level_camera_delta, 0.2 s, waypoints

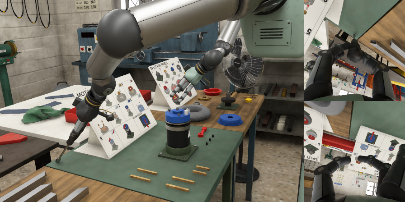R 110 341 1357, -65 65 39, -26 30 -92, 15, tips 0 -17 129, 23 103 129, 0 15 131, -23 102 130. L -295 377 964, -57 77 31, -8 32 -94, 38, tips 0 22 146, 23 -20 147, 0 -34 147, -23 -103 129. Base. Camera 543, -1 28 96, 100 5 0

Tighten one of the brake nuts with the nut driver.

R500500500500500500499t500500500i500500500m500500500r500501500 L501500500500500500482t500498499i500502499m500505500r500500500 B501500500
